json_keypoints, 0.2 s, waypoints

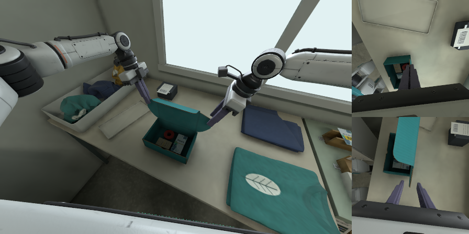R 484 -106 198, 8 30 -95, 95 -31 -2, 45. L 580 199 186, -12 -29 -95, 96 -28 -3, 2. Base. Head 7 49. Camera 148 9 574, 66 8 -75, 12 -99 0
{"right": {"points": [473.8, -142.2, 312.0, 452.8, -96.1, 198.5, 514.4, -116.3, 197.4]}, "left": {"points": [594.2, 233.1, 299.7, 590.7, 195.8, 185.2, 569.7, 202.0, 185.9]}, "base": [0.0, 0.0, 0.000], "head": [0.116, 0.849]}

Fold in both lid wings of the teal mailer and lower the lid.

{"right": {"points": [474.2, -138.2, 299.0, 453.4, -92.0, 185.5, 514.9, -112.3, 184.4]}, "left": {"points": [594.2, 232.9, 299.8, 589.8, 196.1, 185.2, 570.4, 201.8, 185.9]}, "base": [0.1, -0.2, 0.000], "head": [0.117, 0.847]}
